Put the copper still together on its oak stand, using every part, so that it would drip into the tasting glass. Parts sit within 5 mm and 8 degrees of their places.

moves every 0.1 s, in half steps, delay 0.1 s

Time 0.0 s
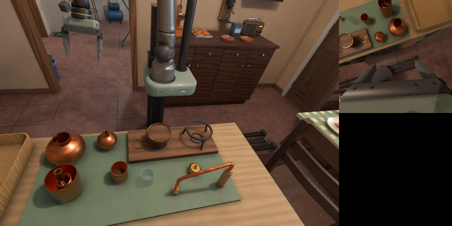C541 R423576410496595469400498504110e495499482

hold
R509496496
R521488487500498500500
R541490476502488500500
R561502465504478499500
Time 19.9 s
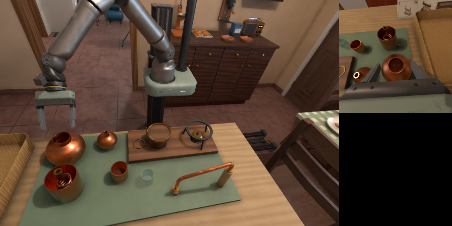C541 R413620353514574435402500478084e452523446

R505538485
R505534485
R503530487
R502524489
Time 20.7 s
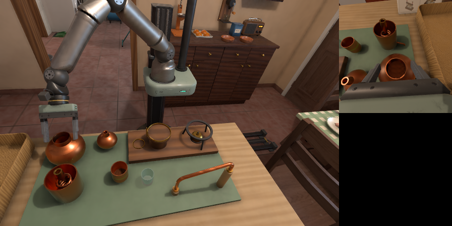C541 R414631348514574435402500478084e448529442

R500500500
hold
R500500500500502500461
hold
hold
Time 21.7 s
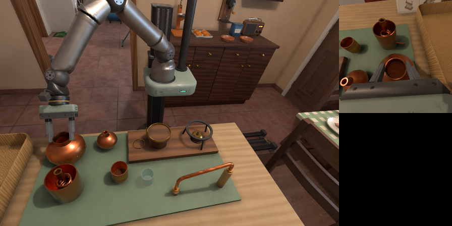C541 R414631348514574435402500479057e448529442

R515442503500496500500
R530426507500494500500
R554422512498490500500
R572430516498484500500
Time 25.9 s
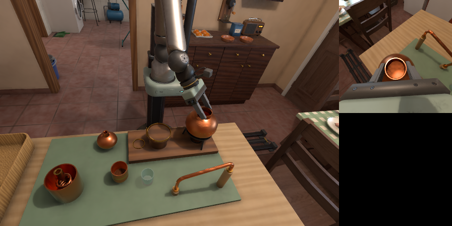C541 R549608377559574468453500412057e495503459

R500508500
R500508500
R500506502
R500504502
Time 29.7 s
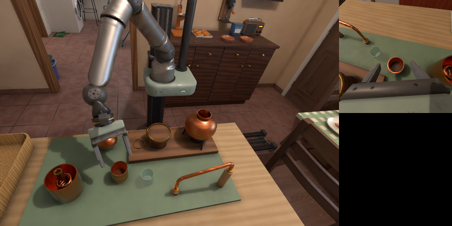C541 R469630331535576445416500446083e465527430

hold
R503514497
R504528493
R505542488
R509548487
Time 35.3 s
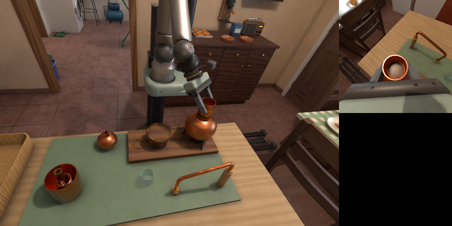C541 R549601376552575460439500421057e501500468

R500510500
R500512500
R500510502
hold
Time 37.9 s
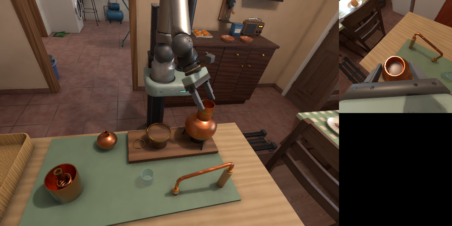C541 R546594378552575460439500421076e502499473

R452458479500504500496
R441488459500506500500
R434514448500506500500
R430536439500506500500
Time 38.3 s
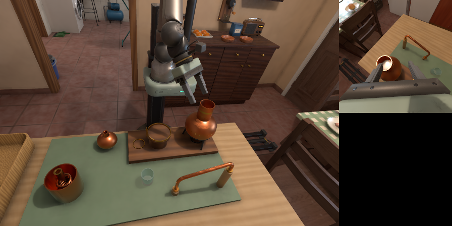C541 R534587371551575458436500423072e502499476

R434546440500506500500
R436552439498506500500
R438556439498506499500
R440560440500506498500
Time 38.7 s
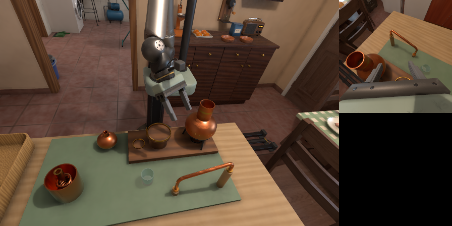C541 R520598358549575456433500426072e494502461

R442562440500506500500
R445562441498506500500
R443562442498508500500e452544436
R443562442500508500500e452550437
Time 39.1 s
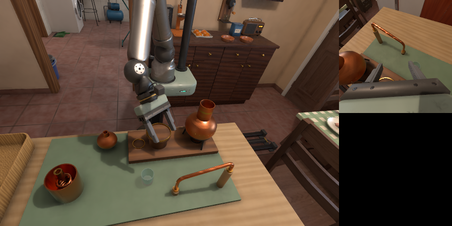C541 R507612344547575453430500429072e484510444

R447564441500506500500
R454562445498506500500
R462558452
R478546466
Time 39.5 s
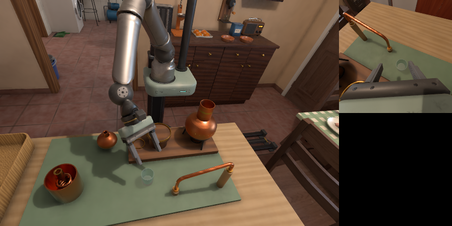C541 R495626332545574451426500432072e474522430

R491534480500502500500
R498516492
hold
hold
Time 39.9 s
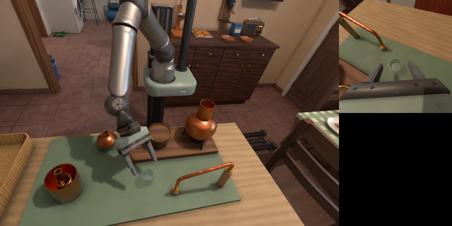C541 R493632328545574451426500433072e471529424

hold
hold
R505516495
R510536489
R511548487
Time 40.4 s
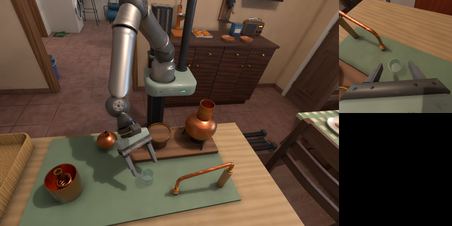C541 R494636327545575451426500433072e471531422

R512546489
R510540491
R506530492
R505518495
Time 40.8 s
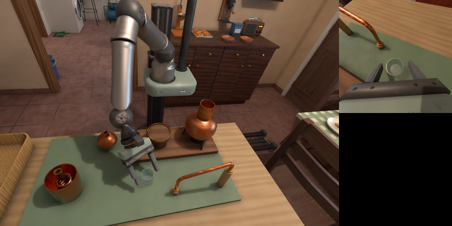C541 R496644325545575451426500433072e469536418

R503512497
R502508500
hold
R500500500
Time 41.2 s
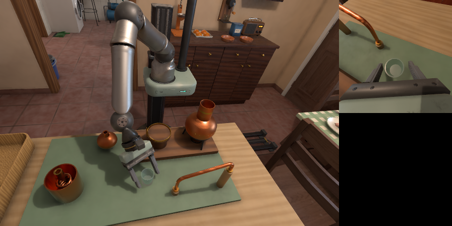C541 R497647324545574451426500433072e468539417

hold
R500500500500500500469
hold
hold
hold
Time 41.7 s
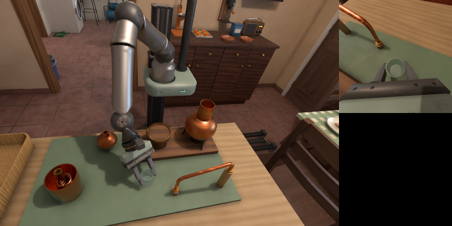C541 R497647324545574451426500433045e468539417

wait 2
R500486500
R499468502500498500500
R493452512500492500500
R483448523500484500500
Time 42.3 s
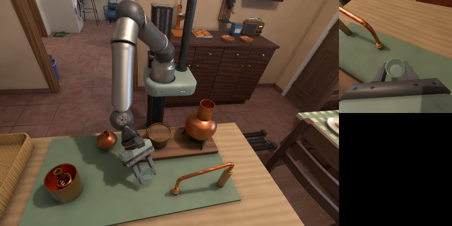C541 R497643324545574451426500433045e469537418

R463456542500476500500
R448466560500472500500
R442478574500470500500
R446486583500468500500
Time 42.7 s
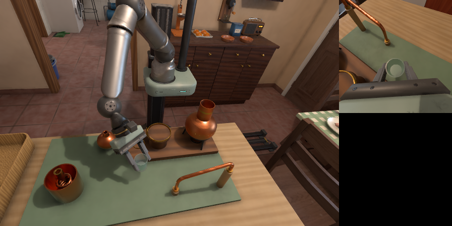C541 R489634333552574459438500421045e468530425

R460494590502468500500
R479496591502470500500
R506504583500472500500e485484530
R523512569500476500500
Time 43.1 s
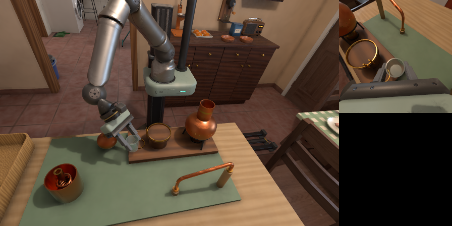C541 R480632353560575472458500409045e462526433

R521522544502486500500
R513524520500494500500
R506516507
hold
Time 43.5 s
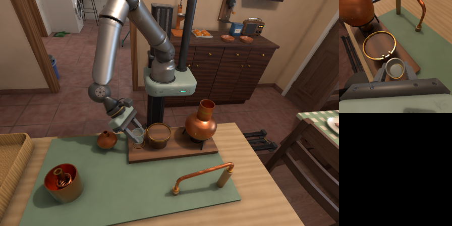C541 R484635363563575479469500405045e461525435

hold
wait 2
R500502500
R500506500501500498500
R500510500
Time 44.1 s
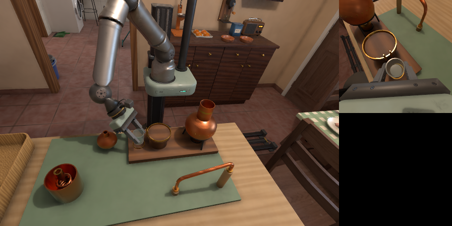C541 R485637363563575479469500405045e460526435

R500510498
R500510498
R500512500
R500510500
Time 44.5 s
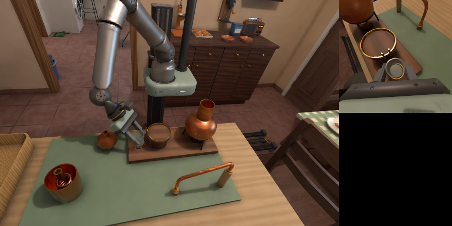C541 R485639363564574480469500405045e459527433

R500510500
R500508500
hold
hold
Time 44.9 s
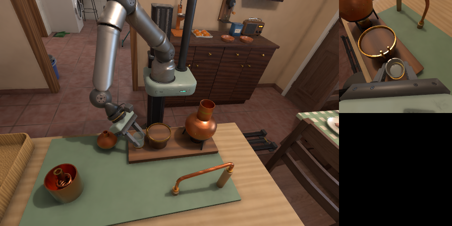C541 R485641363564574480469500405045e459529433

R500502500500500500516
hold
hold
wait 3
R494480501
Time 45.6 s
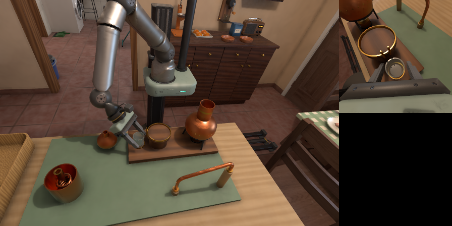C541 R485641363564574480469500405061e458529432

R485460506
R471440509500506500500
R456426506500514500500
R441430504500524500500
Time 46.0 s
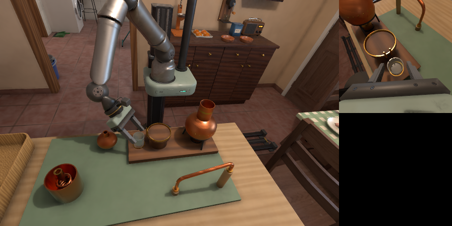C541 R481633364564574478467500405061e460524437

R430444498500532500540
R421458486500536500540
R415468473500538500537
R415478461500536498500
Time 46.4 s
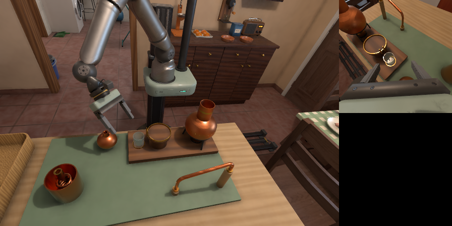C541 R466620363557574464447500415102e463517446

R418482452498536499500
R424486440498538500500
R432488432500538500500
R439492424500536500500e490522474
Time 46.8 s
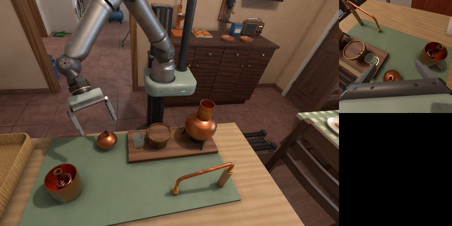C541 R447615353545574449425500434110e460519445

R444494419499536502500e493524469
R451498415499538502500
R461500413500538500500
R468508411500534500500
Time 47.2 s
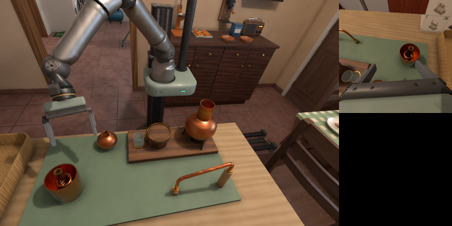C541 R433614333527574438408500461110e460526434

R478514417498528500500
R490522441498518500500
R498524466499508502500
R502516483
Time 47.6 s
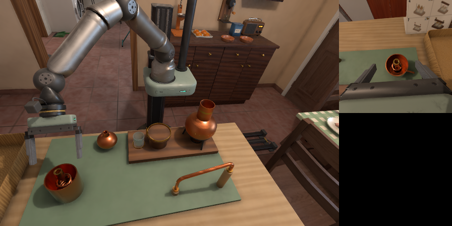C541 R429616318516573434403501477110e461532427

hold
hold
hold
hold
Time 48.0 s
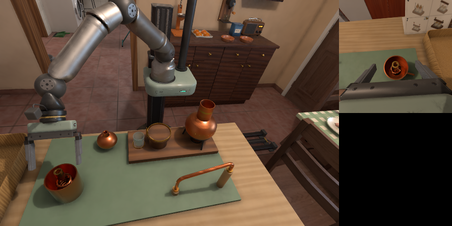C541 R429618316514573433402500478110e461534425

R501514498
R503530495
R502542491
R502546489
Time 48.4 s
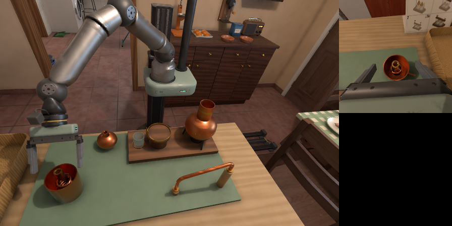C541 R430624315515573433402500478110e459537423

R504546489
R504536491
R502526491
R501518494
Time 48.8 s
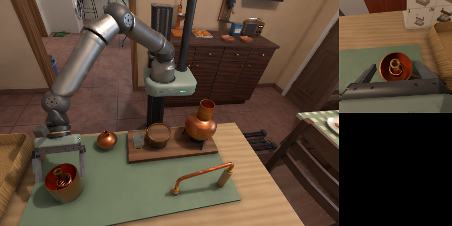C541 R430632313514573433402500478110e458541421

R501514496
R501510498
hold
R500502500
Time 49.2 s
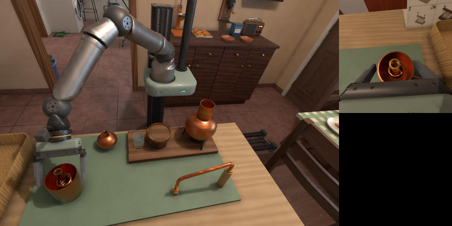C541 R431635312515573433402500478110e457544419

hold
hold
R500500500500500500467
hold
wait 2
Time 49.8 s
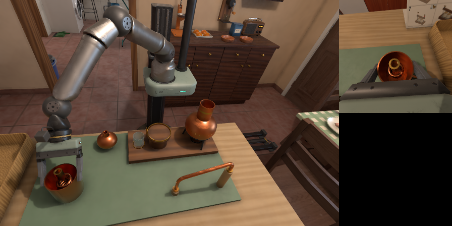C541 R430635312514573433402500478089e457544419

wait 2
R500484500
R505466503
R517444512500498500500
R533430525500496500500
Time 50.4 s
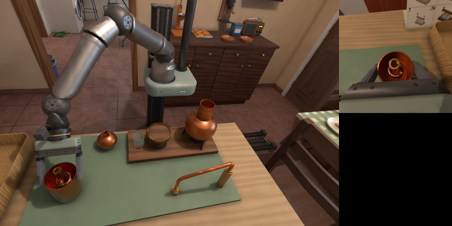C541 R431630313515573434402500478089e460539421

R548428538500494500500
R563436547500492500500
R572446551500490498500
R577452554500488498500
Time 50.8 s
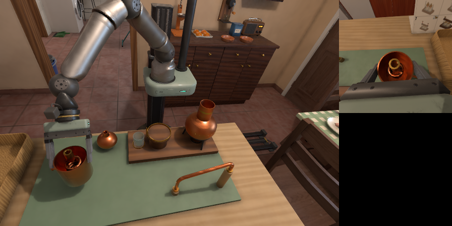C541 R441617320517573434403500474089e465528429

R578458557500488500500
R578460557500490500500
R578464557500490500500
R580468559500490500500e532460558
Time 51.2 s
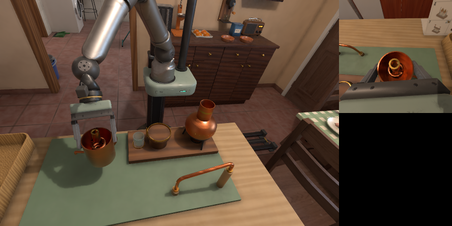C541 R458608333523573436406500467089e473516441

R582470559500490498500
R580472561500490498500
R582476560500488500500
R582480560500488500500
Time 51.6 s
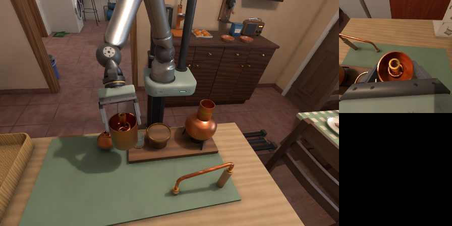C541 R479601348528573438409500459089e484505457

R582486560500490500500
R582494560500490500500
R575506554500492500500
R562518545500494500500
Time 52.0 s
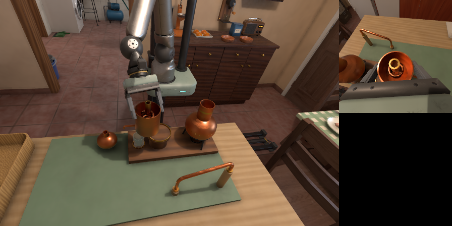C541 R497599361533573440412500452089e493501467

R538526528
R515526513500498498500
R503516505
hold
